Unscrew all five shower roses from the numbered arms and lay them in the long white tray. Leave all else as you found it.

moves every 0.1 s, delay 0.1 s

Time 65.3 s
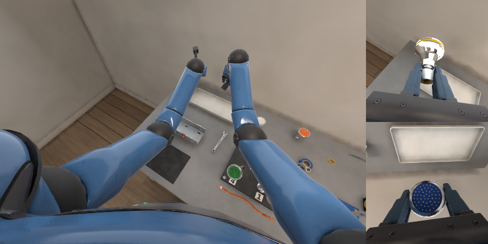C556 R564647412517589542408500538064e554615311 L521644431513568572598500483025e478622318

B517545468
B519551464
B520550463
B518545466
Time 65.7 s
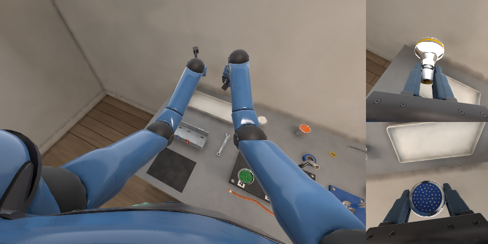C556 R565647412518589542408500538064e557615309 L521645430513568572598500483025e481622316

B514537472
B509524481
R504498497 B504510491
hold
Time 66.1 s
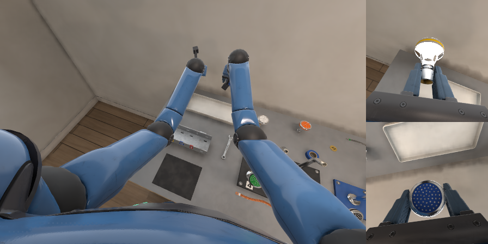C556 R565647412518589541408501538064e556615309 L521645430513568572598500483025e480622316

hold
hold
hold
hold
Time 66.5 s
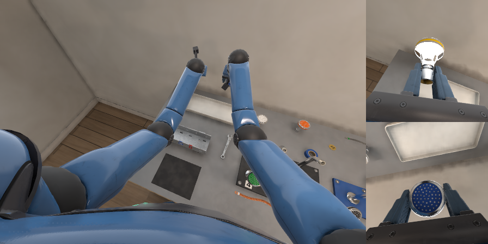C556 R564647412517589542408500538064e554615311 L521644431513568572598500483025e478622319

hold
hold
hold
hold
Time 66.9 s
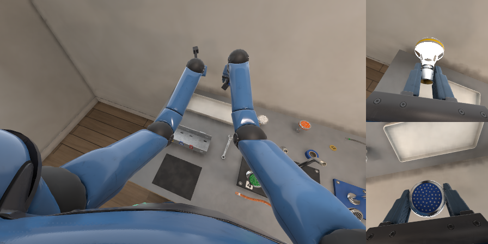C556 R565647412518589542408500538064e555615310 L521645430513568572598500483025e479622318

R500500499 L500500499
R499505500e500506500 L499506500e500506500
R499513500e500514500 L499513500e500514500
R500519500e500520500 L500518500e500520500
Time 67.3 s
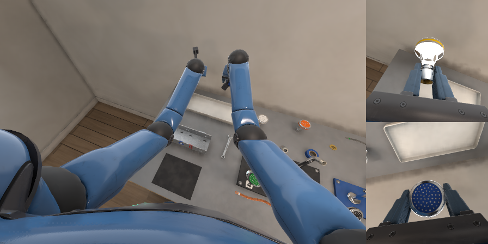C556 R565647412517589542408500538064e555614310 L521645431513568572598500483025e479621318

R500523500e500522499 L500522500e500522500
R500525499e500522499 L500525499e500522499
R500523499e500521499 L500523499e500521499
R500519499e500520500 L500519499e500520500
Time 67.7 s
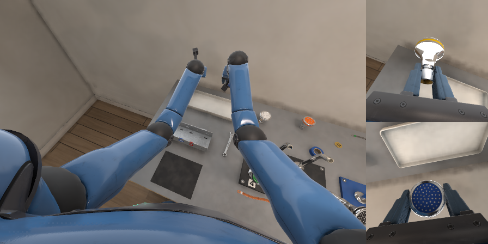C556 R564649412518589542408500538064e555614310 L521647430513568572598500483025e479621317

R500518499e500520500 L500518499e500520500
R500517499e500520500 L500517499e500519500
R500517500e500519500 L500517500e500519500
R500518500e500519500 L500518500e500519500
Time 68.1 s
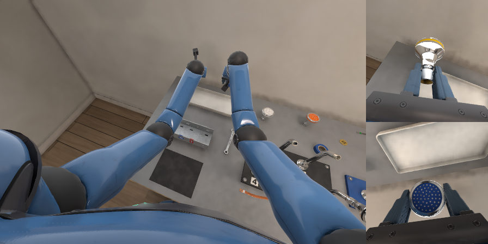C556 R565649412518589542408500538064e555614310 L521647430513568572598500483025e479621317

R500518499e500519500 L500518500e500520500
R500518499e500520500 L500517499e500520500
R500518499e500520500 L500518499e500520500
R499517499e500519500 L500517499e500520500
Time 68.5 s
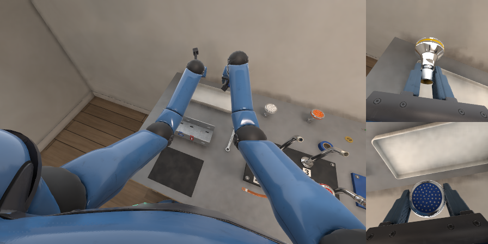C556 R565649412518589542408500538064e555614310 L521646430513568572598500483025e479621318

R499513500e500518501 L500513500e500519501
R500507500e500512501 L500507500e500513501
hold
hold
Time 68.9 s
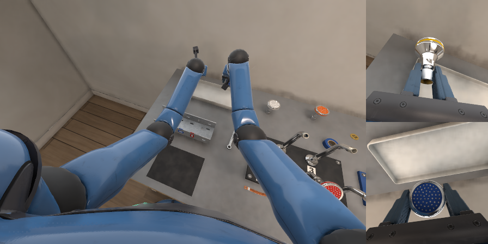C556 R565647412518589542408500538064e555615310 L521644430513568572598500483025e479621318

hold
hold
L499500499
R500507500 L500507499
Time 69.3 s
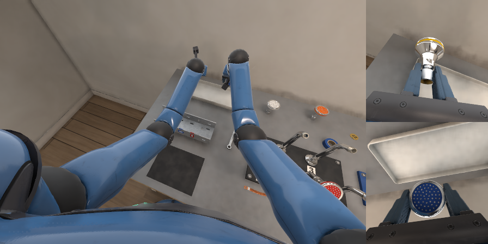C556 R565647412518589542408500538064e555615310 L521645431513568572598500483025e479622318

R501521500 L501521500
R502531500 L502531500
R502533500 L502535500500499499500
R501533500 L502536500
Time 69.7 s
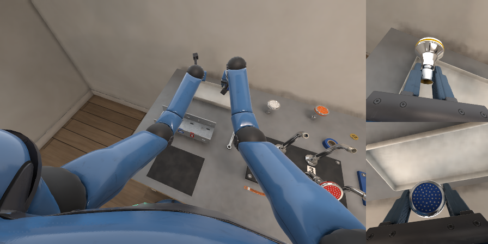C556 R565657412518589542408500538064e555616309 L522655431513568572599500483025e479623317

R501533500 L501536499500500500500
R500530499 L500530499501501501500
R500524499 L500521499
R499518499 L500515497
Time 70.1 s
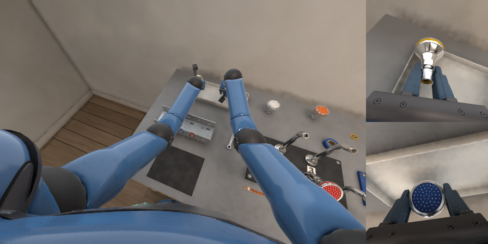C556 R566671412518589542408500538064e555618308 L522670431512568572599500483025e479623317

R500512500 L499513494
R500508499 L498515491
L498517492
L499512495
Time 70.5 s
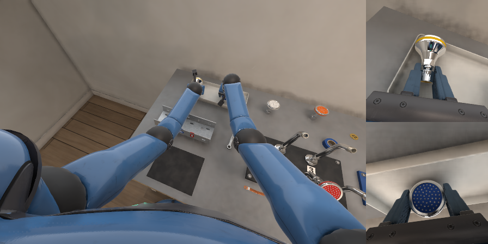C556 R566676413518589542408500538064e555617308 L522675429513567573598500483025e479625315

hold
hold
hold
R500501501500500500510 L499504499497500500519
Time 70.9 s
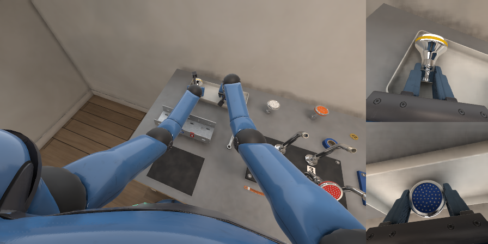C556 R566676412518589542408500538064e555618308 L522676428513567573599500483025e478626315

R500501501500500500508
hold
hold
hold
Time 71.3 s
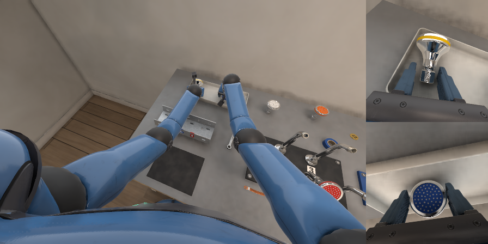C556 R566676412518589542408500538072e555617308 L521678428513568572598500483044e478625314

hold
R499492499 L500493499
R499482499 L500482500
R500470500 L500470500
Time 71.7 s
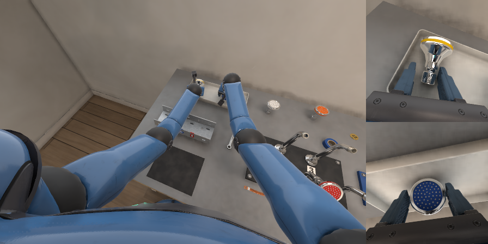C556 R565674412518589542408500538072e555618308 L521675428513568572599500483044e478625315

R500459500 L500460500
R504453499500501501522 L496456500500499499540
R511452498500503502500 L488458502500496497540
R522455496501506502500 L477467504499494495540
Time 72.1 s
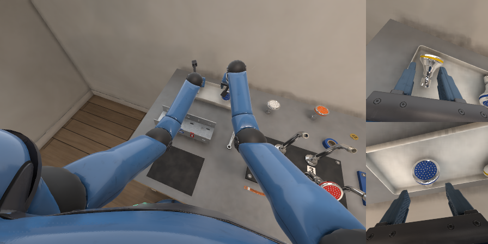C556 R568653412517589542408499540072e556616309 L519656428512568572599497485049e477626314

R533461494501507503500 L468476507499494493540
R540468493501508504500 L462485508499494493530
R544472492502508504500 L459489508499493493500
R545475491501507503500 L458491508499493493500
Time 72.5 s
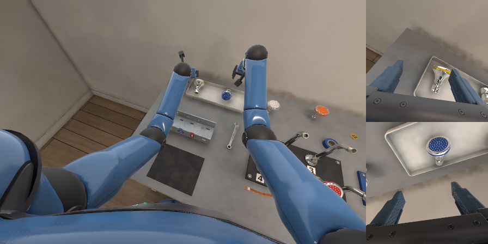C556 R582640409517589542413494549094e562614310 L505649431513568572599488494094e472627315

R544475491501507503500 L458491508499494494500
R537477493501507503500 L462491507499495494500
R528481494501505502500 L469491505499495495500
R518487496501503501500 L479493503499496497500
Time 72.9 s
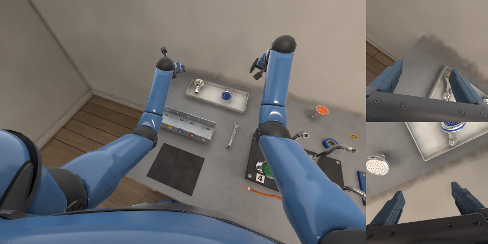C556 R599630406517589542419489557094e572611311 L488645434513568572598478503094e464628317

R508494498 L491496502
hold
hold
hold
hold
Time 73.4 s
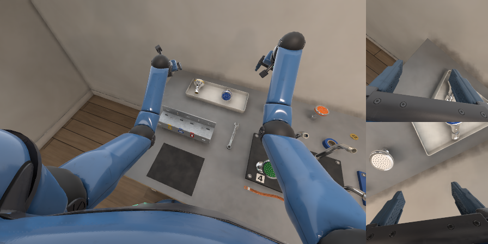C556 R602627405517589542420488559094e574610311 L485644435512568572597477505094e462628318

R499500500
R499500501
L499500500
R499499500
hold
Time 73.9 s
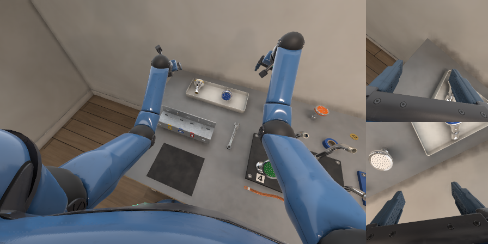C556 R602627406517589542420488559094e574610311 L484644435512568572597477505094e462628318

hold
L500498499
R500495500e500494500 L500494499e500495500
R500487500e500486500 L500487500e500487500
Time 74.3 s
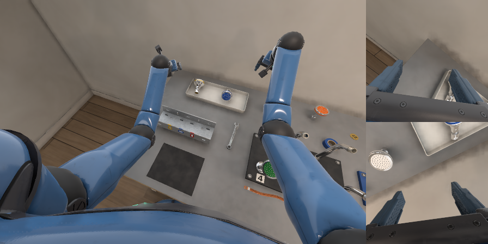C556 R602627406517589542420488559094e574610311 L484643435512568572597477505094e462628318

R500479499e500480501 L500479500e500480500
R500474499e500477501 L500475499e500478501
R500473499e501476502 L500474499e500478501
R500476499e500478501 L500476500e500479501
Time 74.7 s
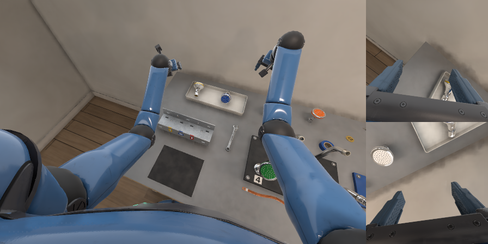C556 R602626406517589542420488559094e574609311 L484643435512568572597477505094e462627318

R500480500e500479500 L500479500e500480500
R500485500e500481499 L500485500e499481498
Re500489499 Le499489497
hold
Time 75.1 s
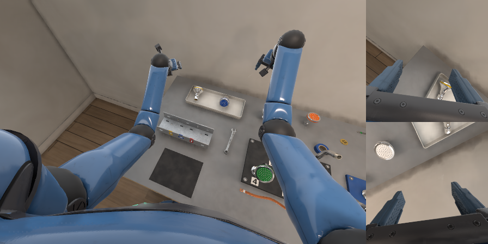C556 R602627406517589542420488559094e574609311 L484643435512568572597477505094e462627318

hold
hold
hold
hold
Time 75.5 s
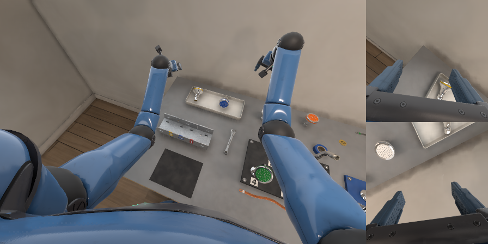C556 R602628406517589542420488559094e574610311 L484644435512568572597477505094e462628318

B493499493
B481498482
R501498497500500500500 B468497469
B457496458
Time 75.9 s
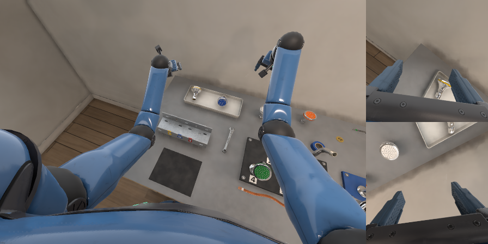C557 R602628405517589541420488559094e575610309 L485645434513569571597477505094e462627315

B447496450
B441496444
B439496441
B440496441
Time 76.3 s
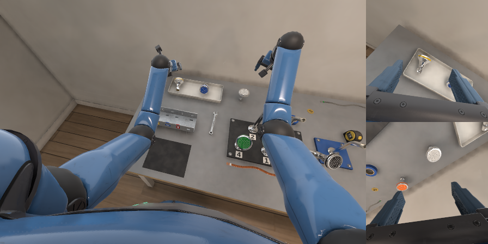C556 R602628406517589542420488559094e573609311 L484644435512568572597477505094e461628318

B443496445
B450497451
B459497459
B471497470
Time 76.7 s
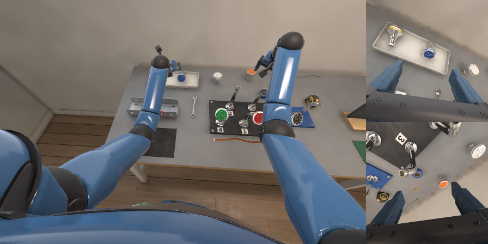C556 R602627406517589542420488559094e574610312 L484643435512568572597477505094e461628319

B484498484
hold
hold
hold
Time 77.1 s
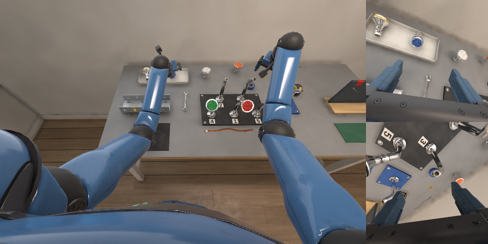C556 R602627406517589542420488558094e574610313 L484643435512568572597477505094e461628319

hold
R501497496
hold
hold
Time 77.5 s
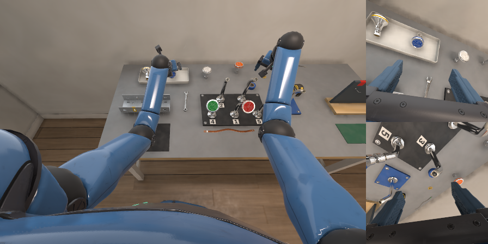C556 R602628406517589542420488559094e574609311 L484644435512568572597477505094e462628318

hold
hold
hold
R506502490503510507500 L507495490500502501500
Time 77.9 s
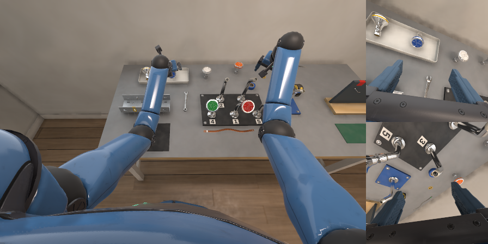C556 R602628405517589542420488559094e574609311 L484644435512568572597477505094e462628317

R512505481507520514500 L515491478500503502500
R514507478509526519500 L523489469501505503500
R514507479509529523500 L527488464500506504500
R513508480508530525500 L528489463500507504500
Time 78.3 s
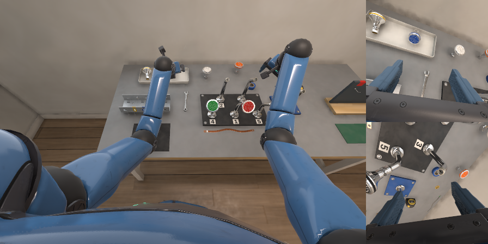C556 R606630400512588546441470575094e577616306 L490641427514568572598480501094e464631313

R512508481507530526500 L529492463500507503500
R511507481506529527500 L529494463499507503500
R512507480506529529500 L529495462499508503500
R513507480505529530500 L529497461500508503500
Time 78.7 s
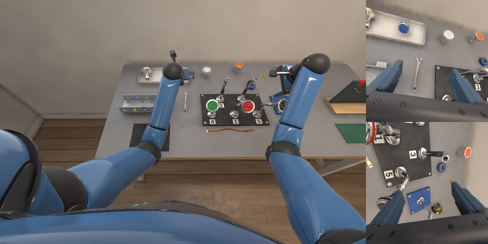C556 R612633390499584553503447584094e584625295 L504637408518570570598485489094e468638303

R512507480503528530500 L530499461500508503500
R512506480501528531500 L530500461500508504500
R512506480500528532500 L529502461501508504500
R512507480499527532500 L529504462501509504500
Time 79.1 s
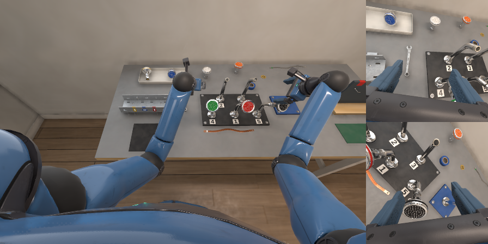C556 R617636382487579560555456571094e588629288 L515636393522570568597490478094e471641296

R513507479497527531500 L528506462501509505500
R513506480495527531500 L528508462501509506500
R513507480494526530500 L527509464502509506500
R514508479493524525500 L523508470502507505500
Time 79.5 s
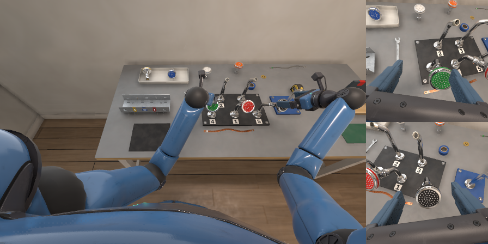C556 R622639373476573564592495540094e591633280 L528639376526571566594498465094e473644287

R513508480493520520500 L517507478501505504500
R507504488496511511500 L508504488501503502500
R502501497499504503500 L502501497500501501500
L500500500
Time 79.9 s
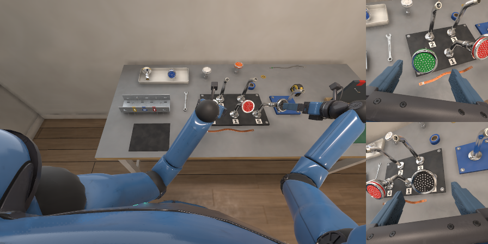C556 R627642366473571566596525512094e593635276 L535642366527570566591505458094e473646281

hold
hold
hold
R501499499
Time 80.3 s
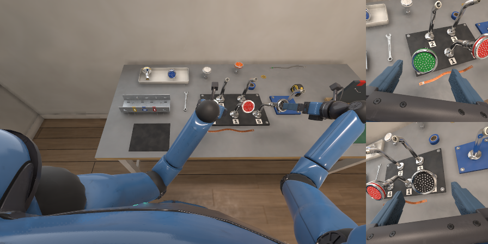C556 R627642366474571566596525511094e593635275 L536642366526571565591505458094e474646281

R502499498 L501500499
hold
R500500500
hold
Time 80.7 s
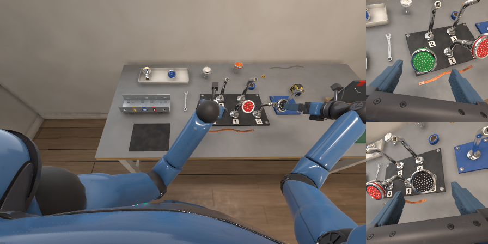C556 R628642365474571566596525511094e593635275 L536642366526571565591505458094e474646281

hold
R495505506499502503500 L500505506
R491511513498505505500 L501511512
R490514517497507507500 L502513515
R490514517496508508500 L502514515
